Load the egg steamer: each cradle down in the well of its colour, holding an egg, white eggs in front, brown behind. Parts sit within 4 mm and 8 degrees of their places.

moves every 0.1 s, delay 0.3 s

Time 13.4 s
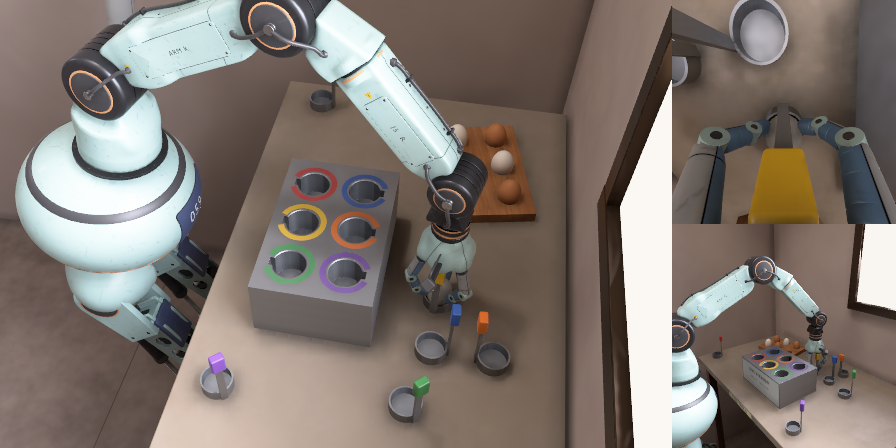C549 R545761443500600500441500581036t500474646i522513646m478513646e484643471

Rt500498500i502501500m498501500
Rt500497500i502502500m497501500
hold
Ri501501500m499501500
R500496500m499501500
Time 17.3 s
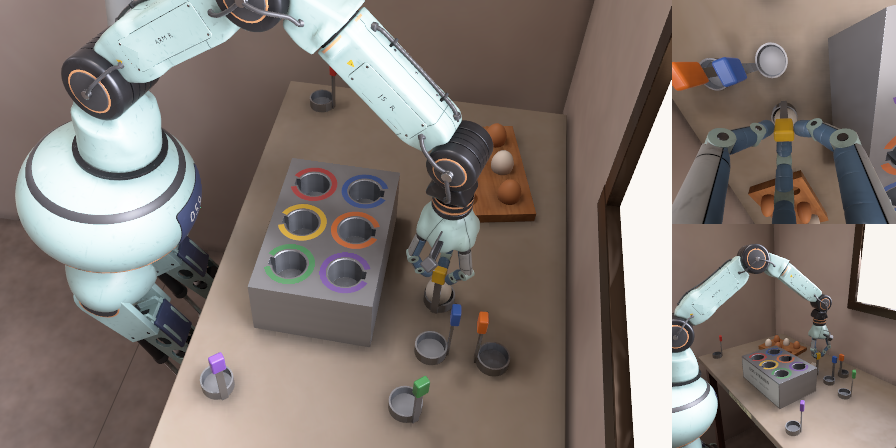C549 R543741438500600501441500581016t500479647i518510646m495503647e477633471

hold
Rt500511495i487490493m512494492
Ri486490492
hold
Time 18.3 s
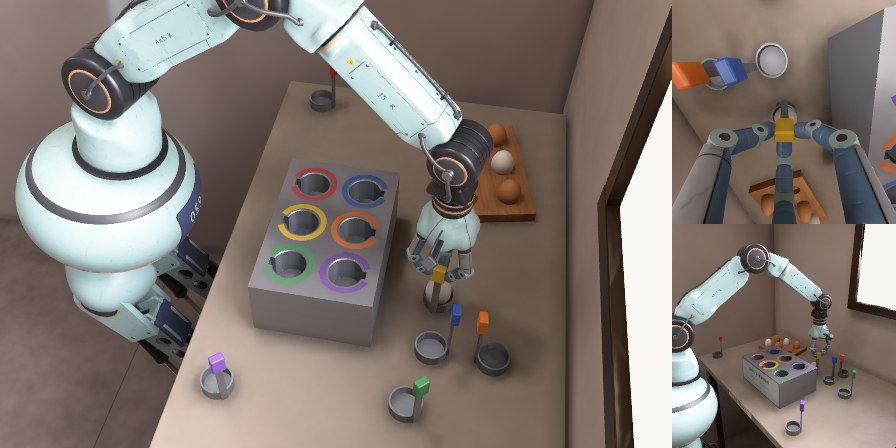C549 R543740438500600501441500581012t500482646i516510645m496503645e477633471

R477444510501523500500
R468448513501531500500
R461456516500538501500
R456464519500543501500
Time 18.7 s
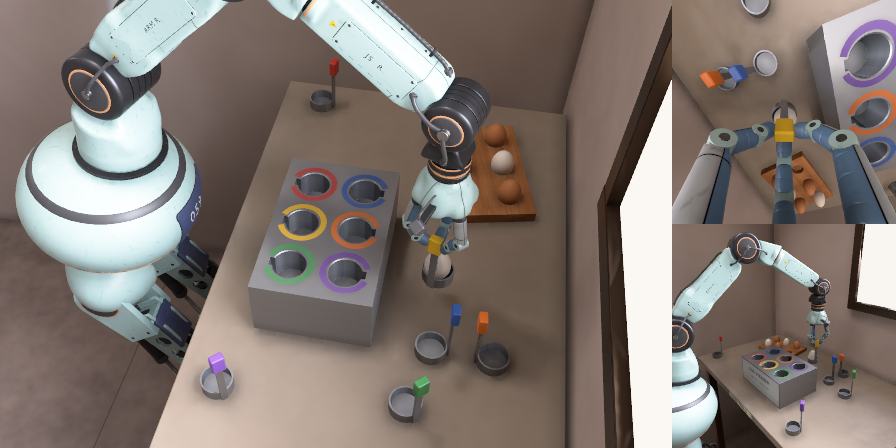C549 R538721440501600500456500590012t500482646i515510645m496502645e470624475

R453473521501544500500
R448480523501542500500
R443487524501537501500
R441494525501530501500i483486489m515493490
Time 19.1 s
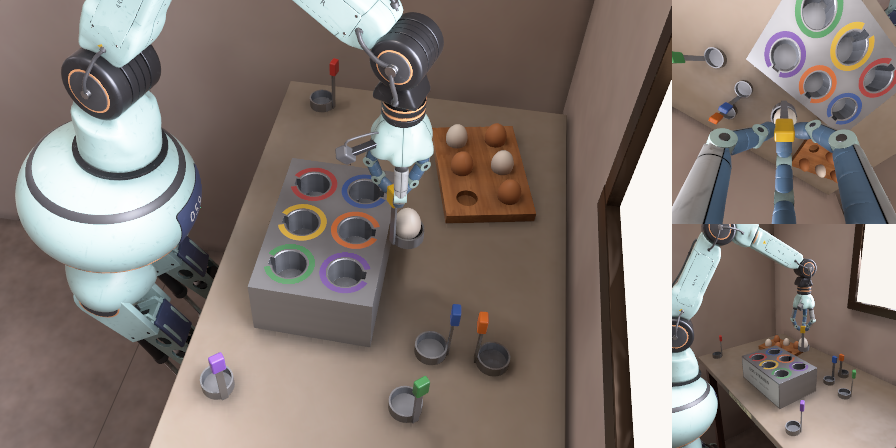C549 R521703447502600500513500599011t500482646i515510645m496502645e451609483

R442502525500521501500
R448510523500513501500
R459517517501506501500
R473519511
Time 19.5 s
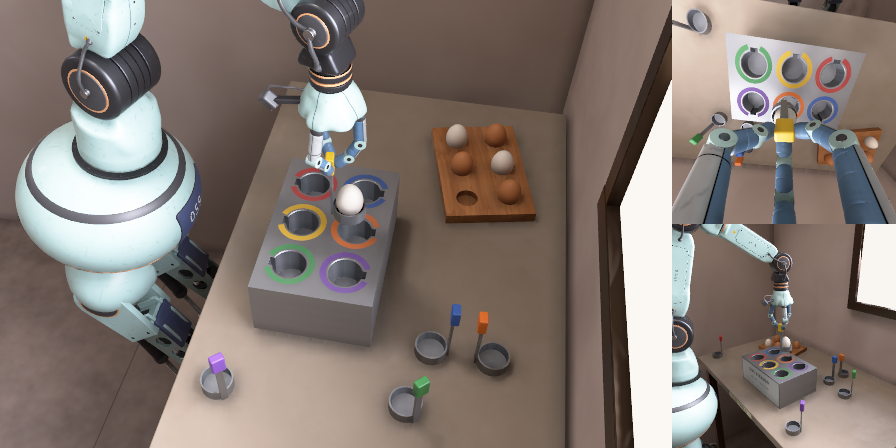C549 R496699457503600499559498580011t500482646i516510645m496503645e429600495

R487516505
R496511502500500501500
R499508501
R500506500t500515493i482486488m514493491
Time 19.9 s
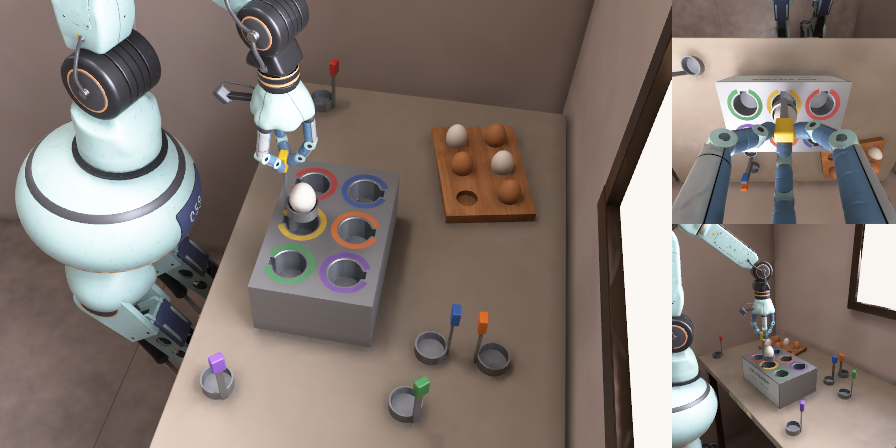C549 R481706464503600500566498575011t500482646i516510645m496503645e416598502

R500503500
R500501500
hold
hold
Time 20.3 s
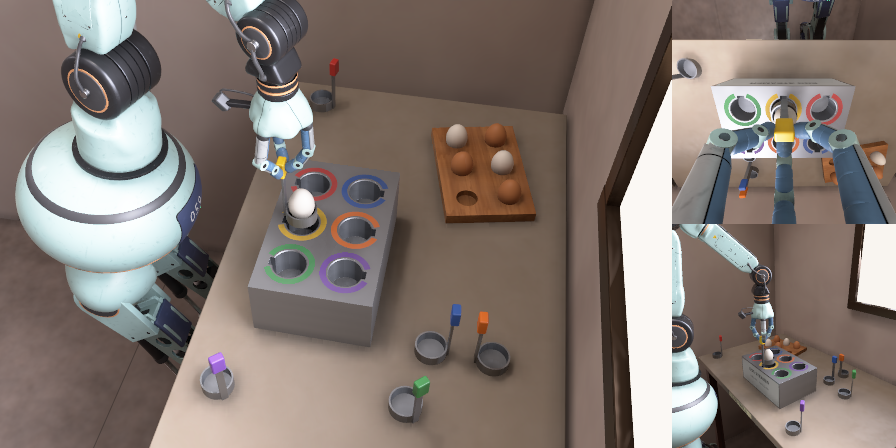C549 R480709464502600500566499575011t500482646i516510645m496503645e417598501

R500500500
R501502499500502500500
R501504498500504500500
R501505498
R500505499
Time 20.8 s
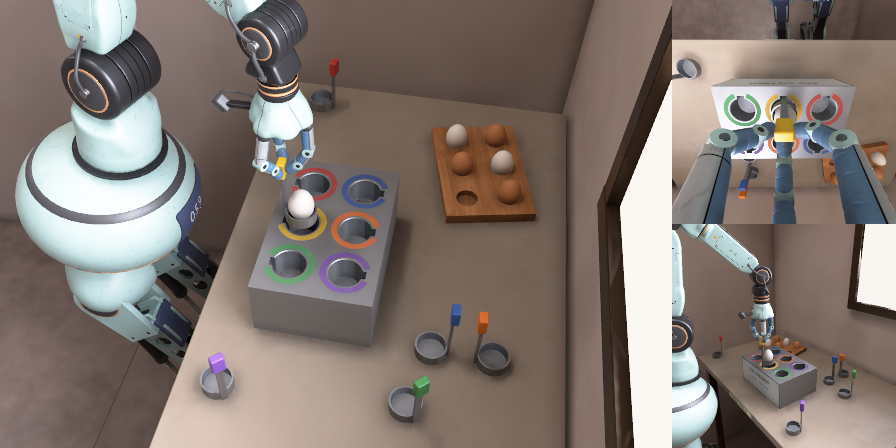C549 R480709464502600500566499575011t500482646i516510645m496503645e417598501

R500505500
R500505500i482485488m514494491
R500505500
R500505500
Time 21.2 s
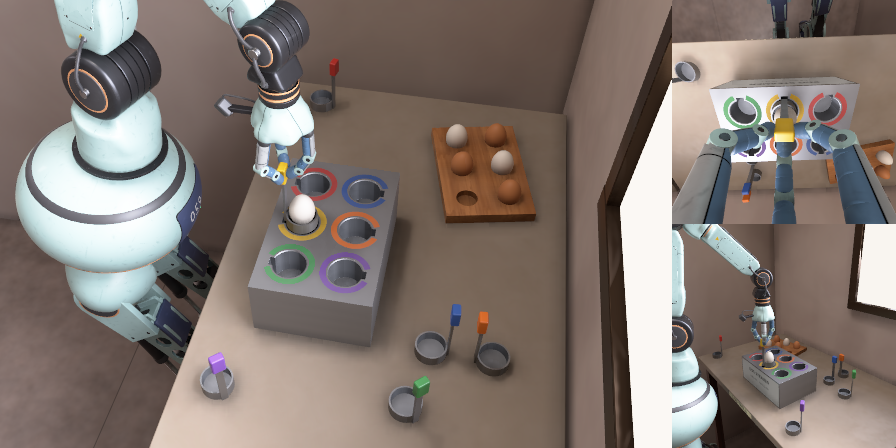C549 R481712464502600500569499573011t500482646i516510645m496503645e419598500

R500506500
R500506500
R500505500
R500505500
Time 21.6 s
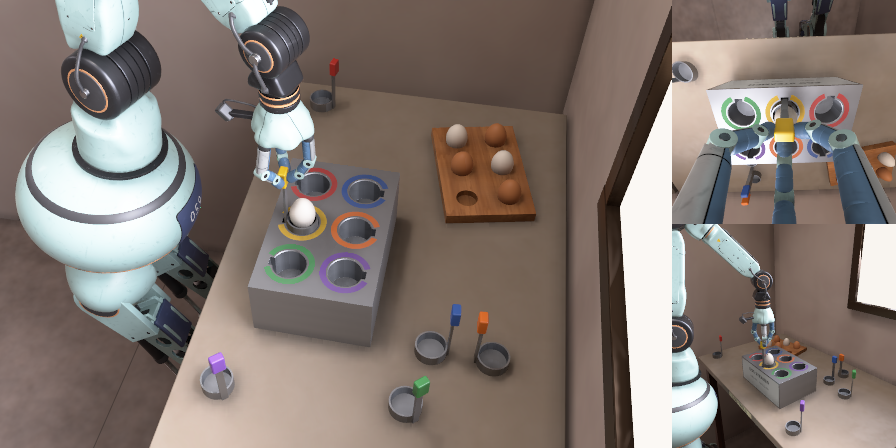C549 R481714464502600500569499573011t500482646i516510645m496503645e421598499

R500505500
R500505500
R500505500
R500506500m513495492
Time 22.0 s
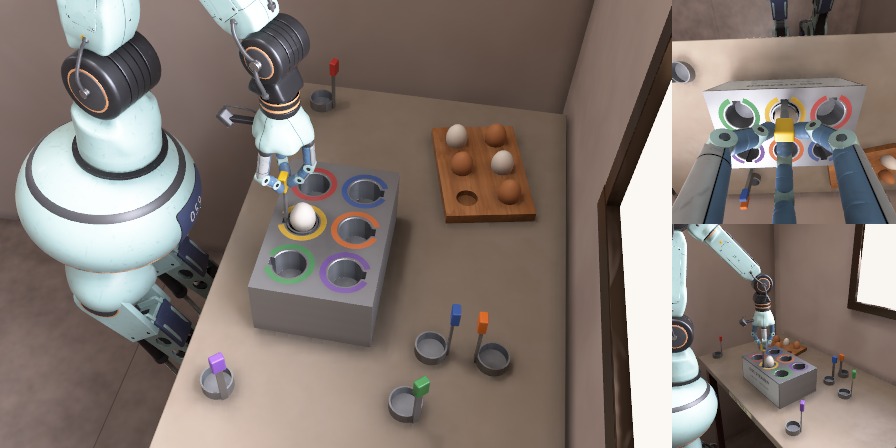C549 R481717464502600500569499573011t500482646i516510645m496503645e422599498

R500506500
R500505500
R500505500
R500505500
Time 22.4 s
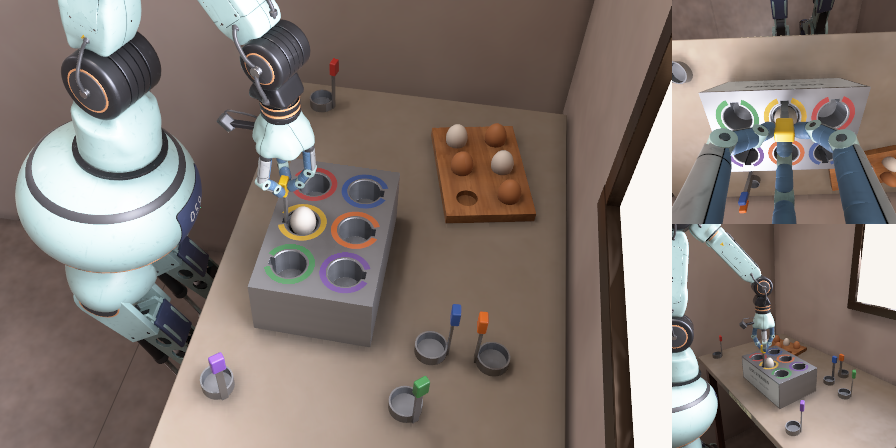C549 R481719464502600500569499573011t500482646i516510645m496503645e424599497

R500505499
R500505499
R500506500
R500505500
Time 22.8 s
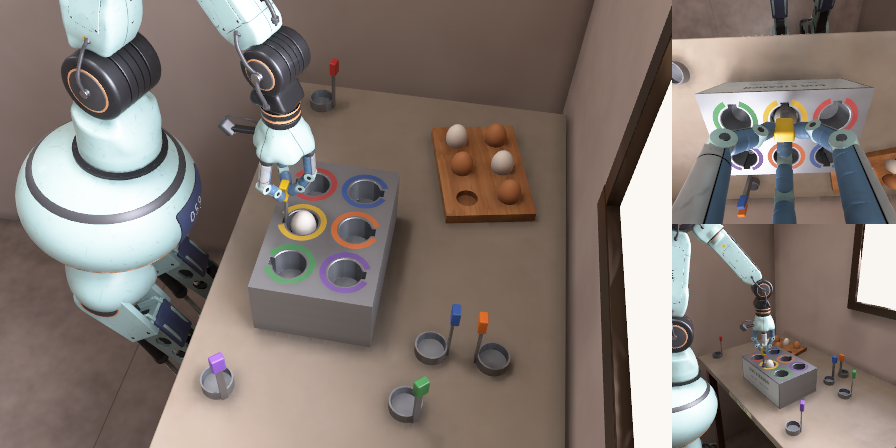C549 R481722464502600500569499573012t500482646i516510645m496503645e426599496

Ri482484487
R500500500
hold
hold
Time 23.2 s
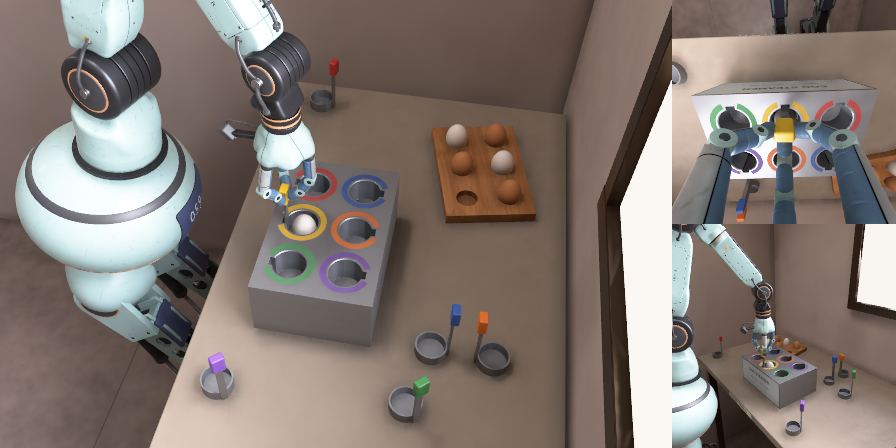C549 R481724463502600500569499573011t500482646i516510645m497503645e428600495

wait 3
Rt500510495i488489492m508497495
R500501499t500502499i497497499m502499499
Rt500498500i501501500m499501500
R500499500t500496500i503502500m497502500
R500492500t500494500i505503500m491505500
R501484500t500480500i518510500m473515501
R505478503500501500500t500479500i521511500m470516501
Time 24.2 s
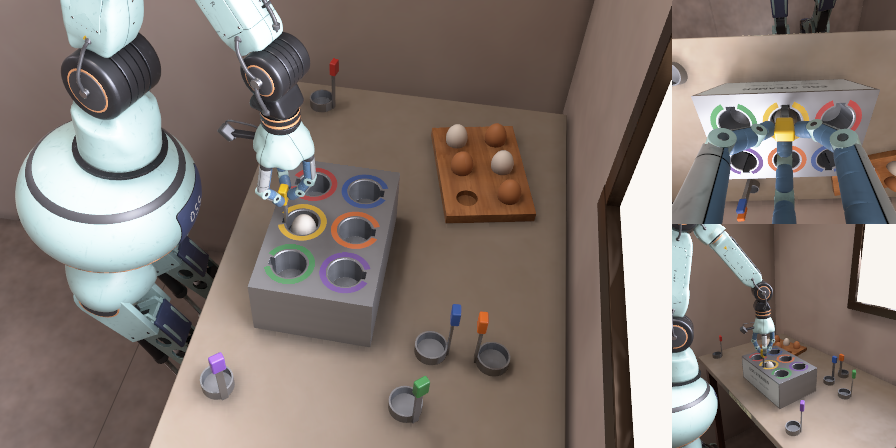C549 R481724463502600500569499573015t500480646i517511646m496503645e428600495

R512478508500502500500t500485500i514507500
R526485518500503500500
R539495527500505501500m495503500
R548503532500509501500
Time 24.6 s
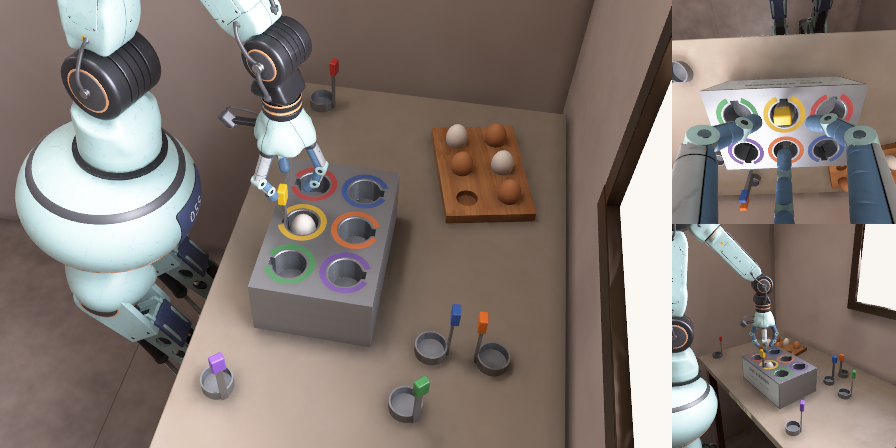C549 R482716464502600500569499572058t500461646i534520646m472516646e424599498

R551508533500513500500
R550512534501517500500
R550515535501520500500
R550517534501522499500
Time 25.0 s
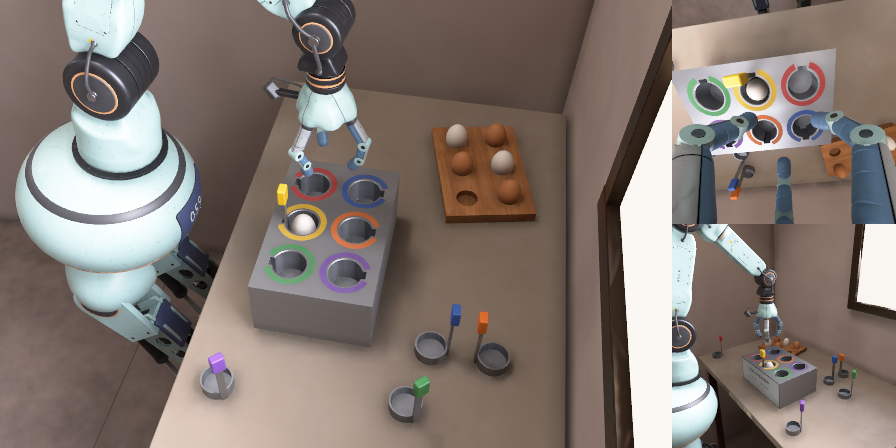C549 R499714476501600499577500564068t500458646i537521646m464521646e430600496

R550518534501524499500
R550520533501523500500
R549521533501521500500
R549523533501518499500
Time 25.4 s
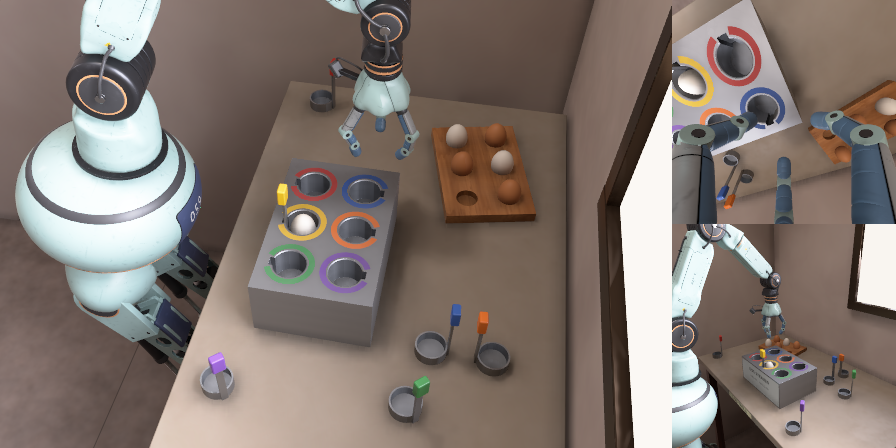C549 R521721491500600499593500538068t500458646i537521646m464521646e449607496

R548525532500514499500
R547528531500510499500
R544529530501507499500
R537529525501504499500
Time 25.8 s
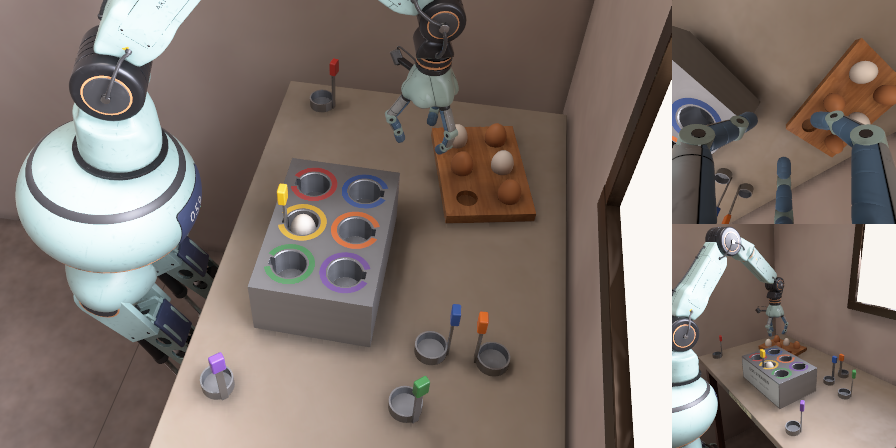C549 R542730506499600499600501509068t500458646i537521646m464521646e468618501

R527528518
R516522510
R507515504
R503508501
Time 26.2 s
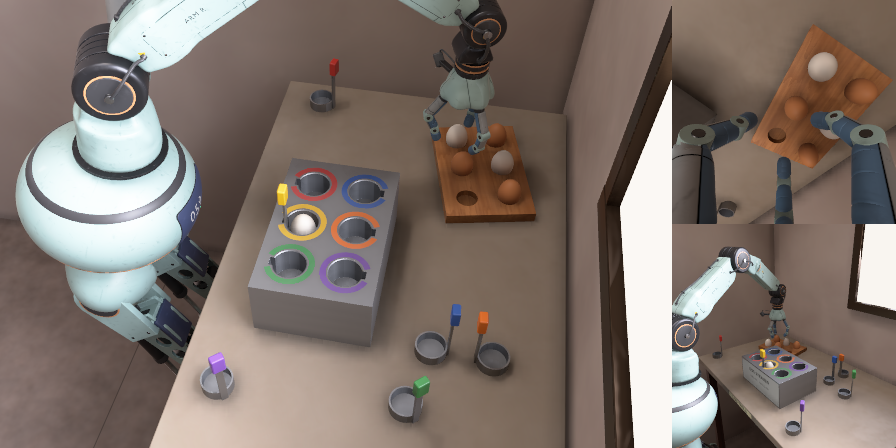C549 R560741518499600500600501500068t500458646i537521646m464521646e484635507

hold
hold
hold
R499506499t500504500i496498500m504498500
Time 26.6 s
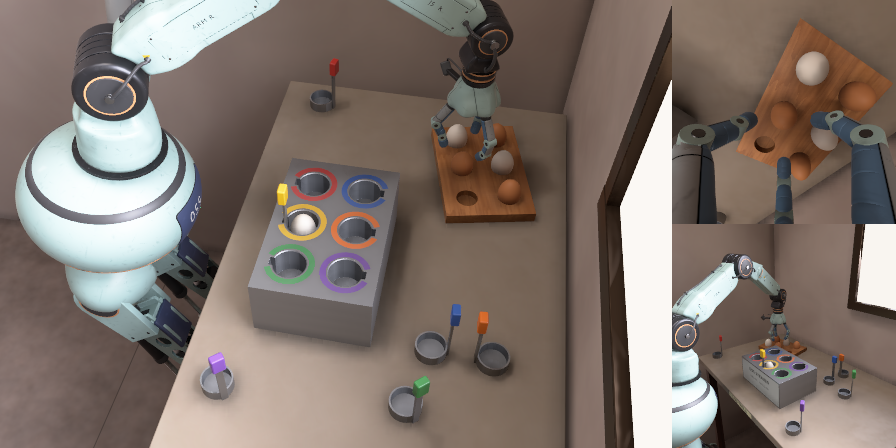C549 R563747520500600500600500501068t500458646i537521646m464521646e488642509

R499514499
R499523500t500504500m504498500
R499528500t500504500i496498500m504498500
R499524500t500504500i496498500m504498500
R500515500t500504500i496498500m504498500
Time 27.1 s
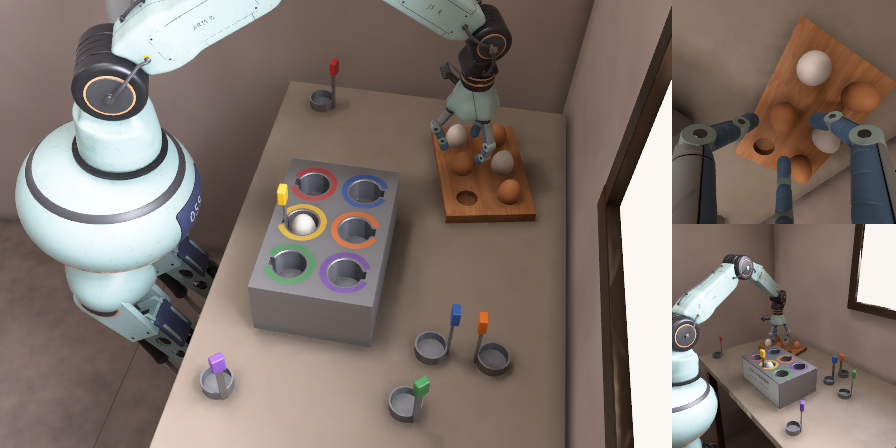C549 R563750520500600500600500501063t500461646i534520646m466520646e489643509

R500506500500500499500t500504500i497498500m504498500
Rt500504500i497498500m504498500
Rt500504500i497498500m504498500
R500500500t500504500i497498500m504497500
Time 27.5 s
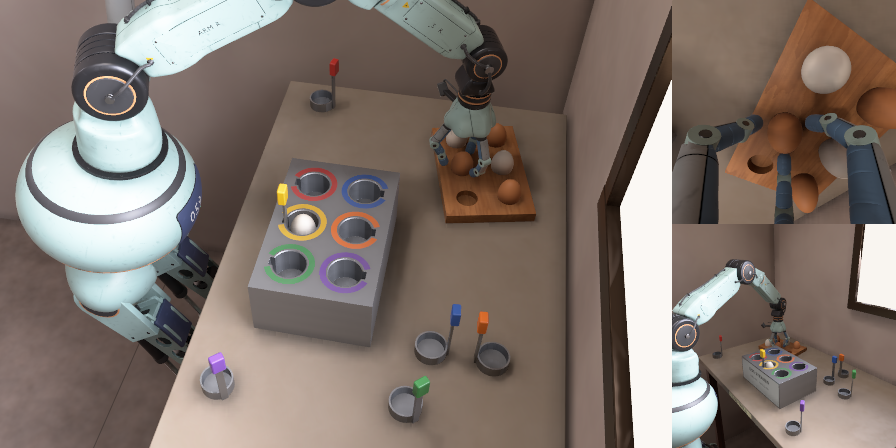C549 R563759520500600500600500501054t500465646i530518646m470517646e492648510

Rt500504500i497498500m504497500
Rt500504500i497498500m504497500
Rt500504500i497498500m504498500
Rt500504500i501501500m504498500
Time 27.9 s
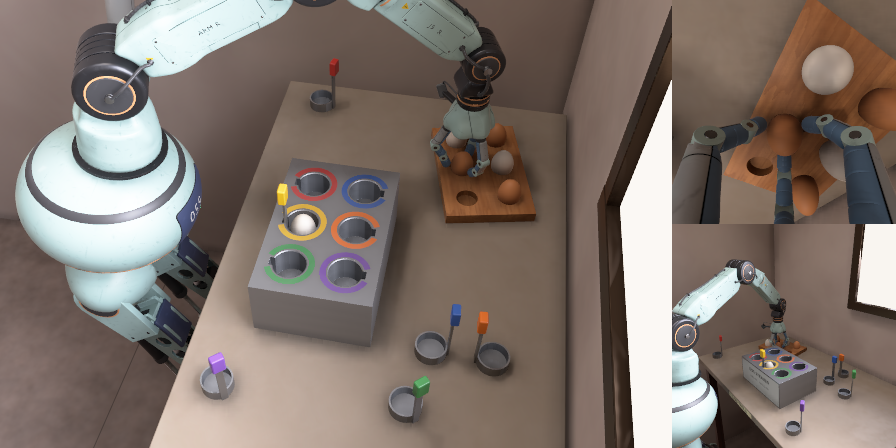C549 R563760520501600500600499501044t500470646i527516646m475515646e492648510

Rt500503499i496498499m504497498
Rt500506498i491494497m509494496
Rt500508497i487492495m511493495
Rt500508497
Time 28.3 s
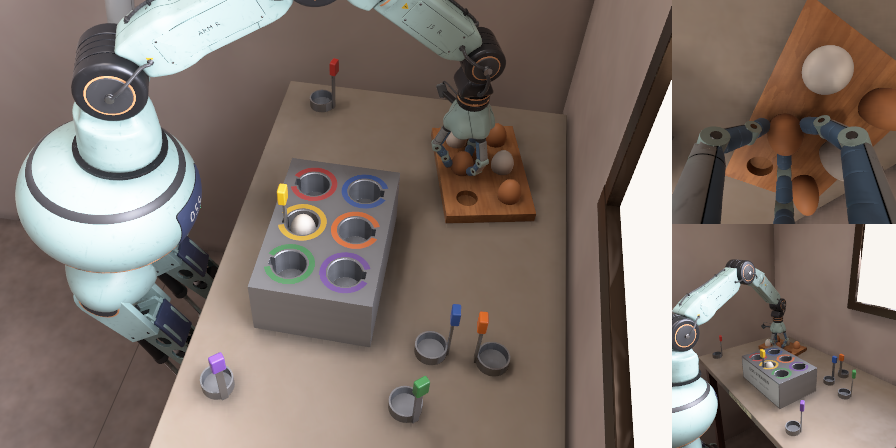C549 R563760520501600500600499501038t500474647i525515646m478513647e492648510

Ri489494496
Rm510495496
R500499500i490493496
R500492500
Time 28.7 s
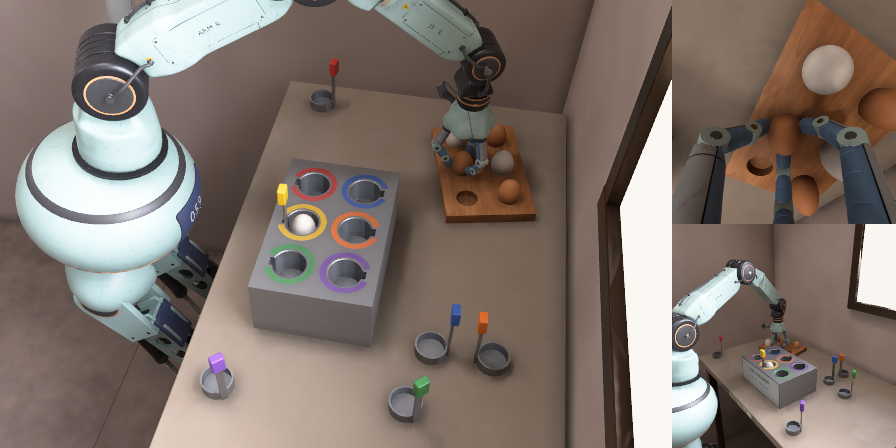C549 R563760520501600500600499501036t500474646i524514646m479512646e492648510

R499481499500501500500
R494467493500504500500
R487457486500507500500
R476457475500511500500t500509496i488492495m512495495
R467462467500515500500
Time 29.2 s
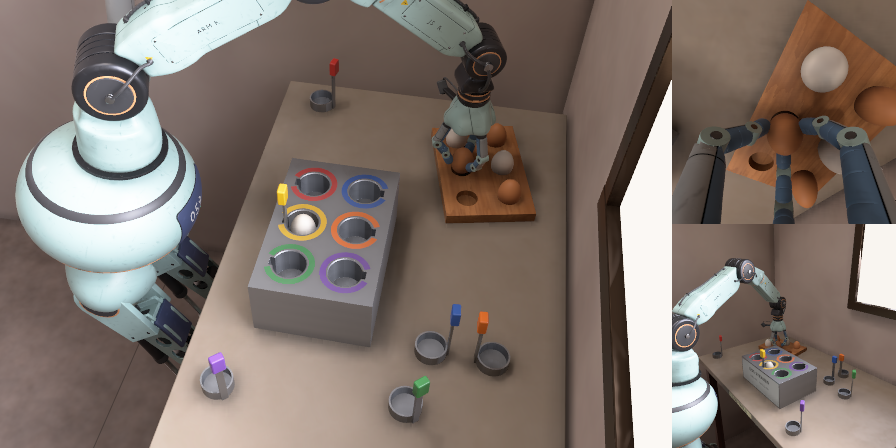C549 R562756520501600500600499500036t500474646i524514646m479512646e491646509

R461468461500521501500
R459474459500526501500m512494495
R458478457500533501500
R457481457499538501500
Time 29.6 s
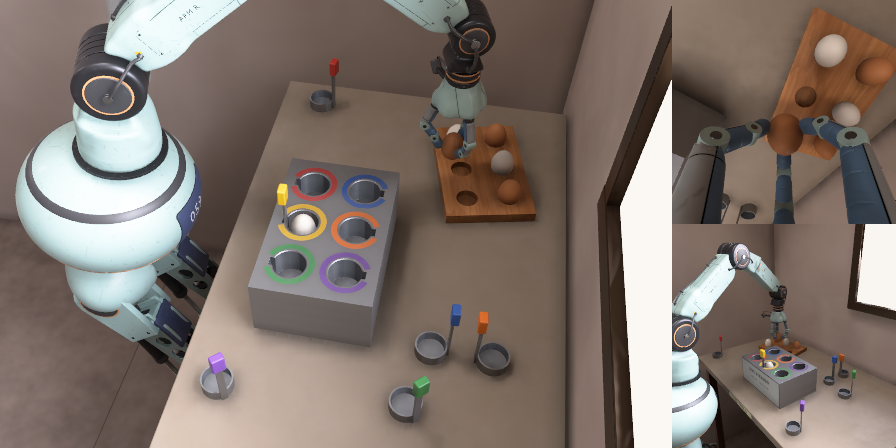C549 R553739509502600500599499484035t500474646i524514646m479512646e479629504

R460484460499541501500
R462487462500544501500
R465490464500544502500
R467491466500543502500
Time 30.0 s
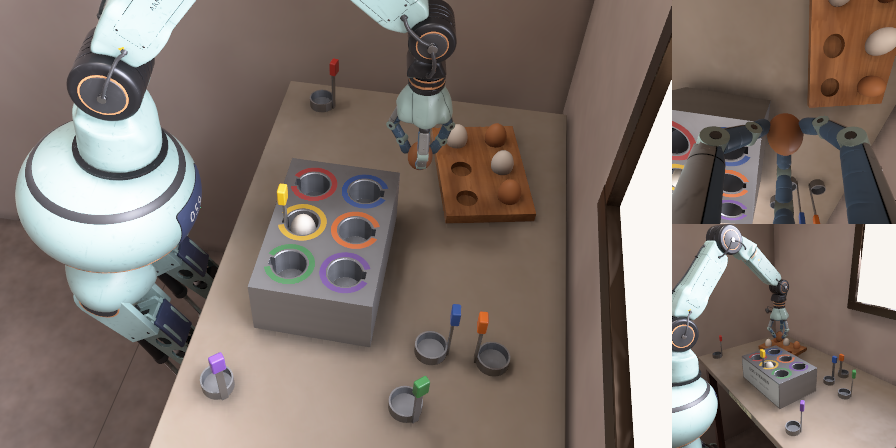C549 R535729491501600500581499441035t500474646i524514646m479512646e464616496

R468492468499543501500
R468493468499543501500
R468494468499543501500
R468494467500543501500
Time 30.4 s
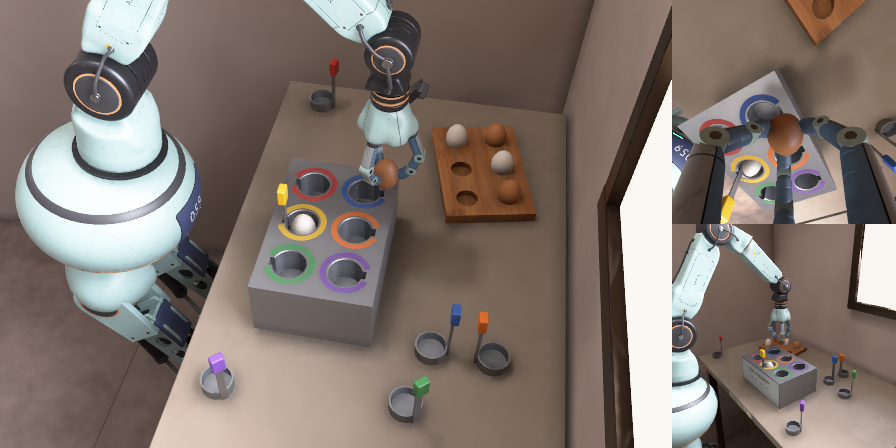C549 R519724475500600500527500404035t500474646i524514646m479512646e452609492

R468495466500543500500
R465495465499543500500
R462496462499542501500
R459496459500541501500
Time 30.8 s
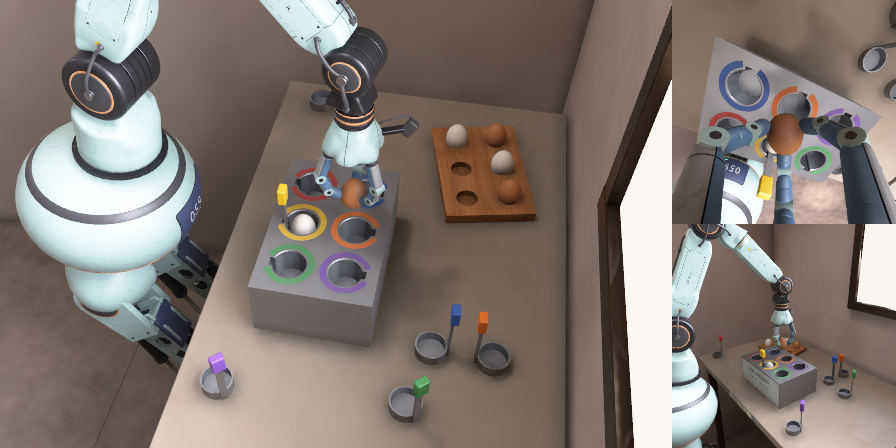C549 R505721461500600500463500407035t500474646i524514646m479512646e443605489

R457497457500537501500
R455499455499533501500
R455501454499527501500
R456503455499521501500
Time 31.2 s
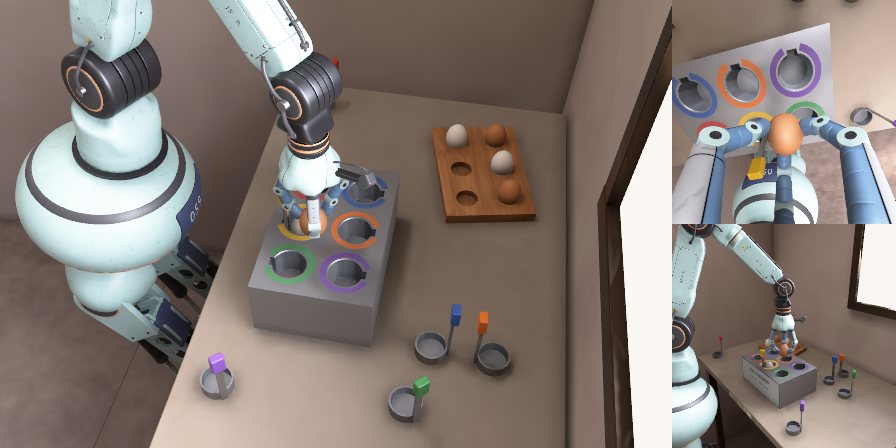C549 R489719444501600501415501448035t500474646i524514646m479512646e436603487

R456505454499516501500
R458508456499511501500
R462513462499506501500
R470515471499503501500
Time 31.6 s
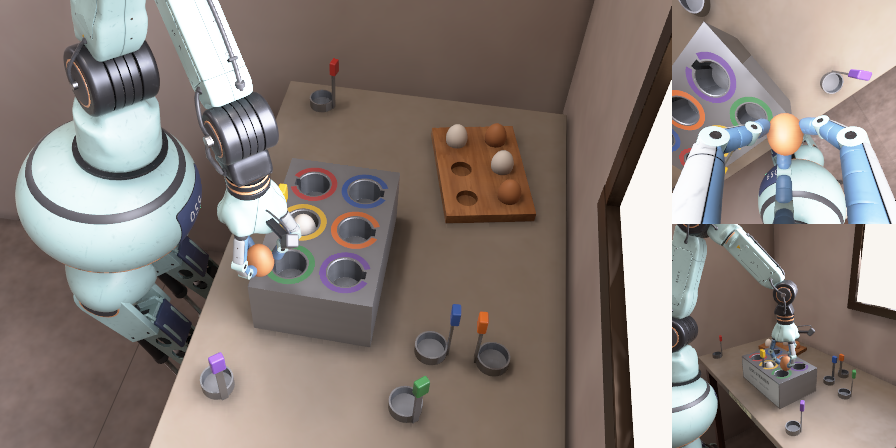C549 R469719425501600501401501488035t500474646i524514646m479512646e433603482

R482515481
R492513491
R498509497t500507497i490493495m509496496
R500505499t500505498i492494496m507497497
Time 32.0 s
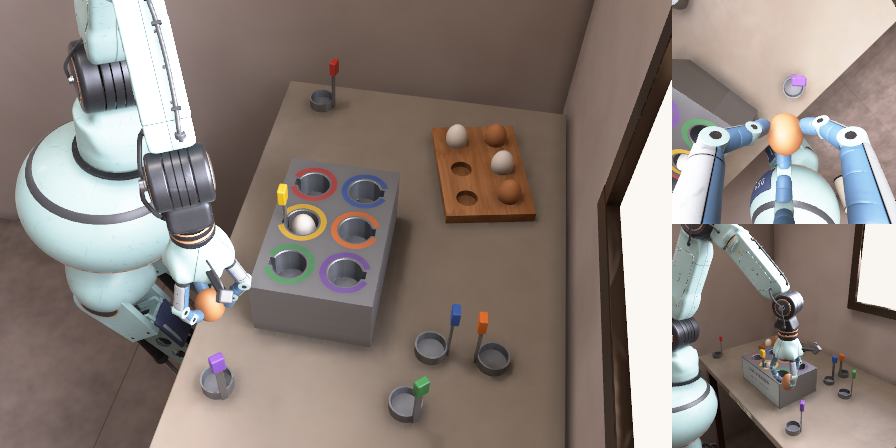C549 R453724408501600500400501501035t500474646i524514646m479512646e433605471

hold
hold
Ri491495497
Rt500507498i490494497m508496497
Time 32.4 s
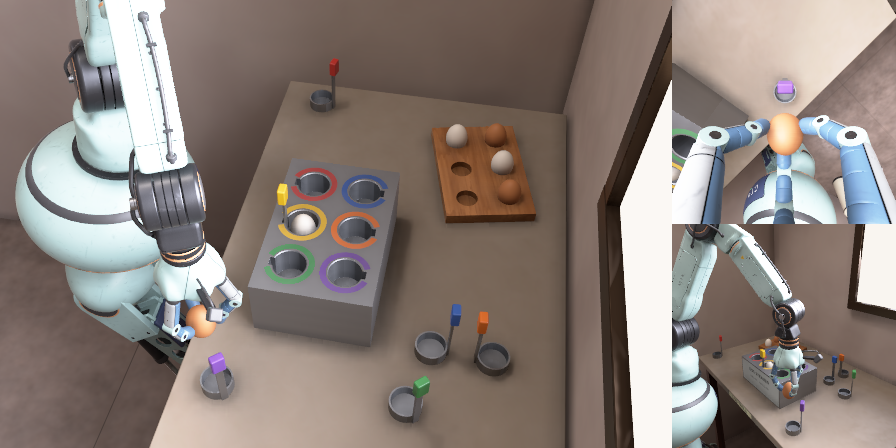C549 R451728406500600500400500501036t500474646i524513646m479512646e433607467

R500501500t500509497i488493495m510495496
R500508500t500508498i489493496m509496497
R500517500t500506498i491494496m507497497
R501529497
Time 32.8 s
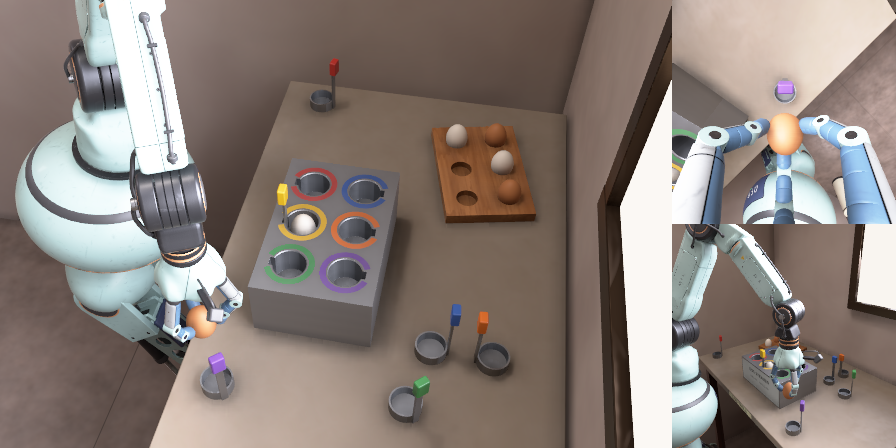C549 R451728406500600499400500501036t500474646i524513646m479512646e433607467

R502539495501500500500
R503541495
R503539495t500508497i489493495m509495496
R502533496t501509497i488492495m510495496
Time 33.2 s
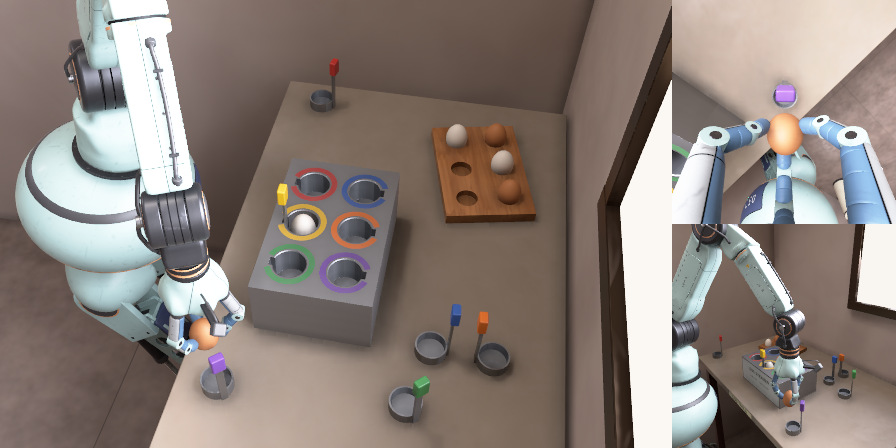C549 R451738405500600500400500500036t500474646i524513646m479512646e436610462

R500528498i487492495m511494496
R500522499
R500517500
R500511500t501508497i489493495m509496496
